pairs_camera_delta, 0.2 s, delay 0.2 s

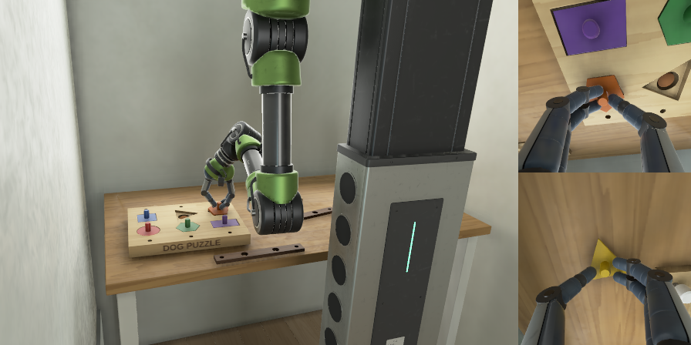R 428 44 1638, -3 95 31, 35 30 -89, 23, tips 0 -20 145, 12 20 146, -12 19 146. L -127 96 1298, -7 89 44, -100 -4 -8, 6, tips 0 12 145, 12 -10 146, -12 -11 146. Base. Camera 563, 4 -95 -31

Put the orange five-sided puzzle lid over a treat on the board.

R: position x=+0 y=+0 z=+0 grip=+1 thumb thumb_x=+0 thumb_y=+0 thumb_z=+0 index index_x=+0 index_y=+0 index_z=+0 middle middle_x=+0 middle_y=+0 middle_z=+0 | L: position x=-2 y=+7 z=+8 rotation rx=-8.1 ry=+0.5 rz=-2.6 grip=-6 thumb thumb_x=+0 thumb_y=-5 thumb_z=-2 index index_x=+0 index_y=+5 index_z=-2 middle middle_x=+0 middle_y=+4 middle_z=-2 | base forward=+0 left=+0 turn_left=+0.0
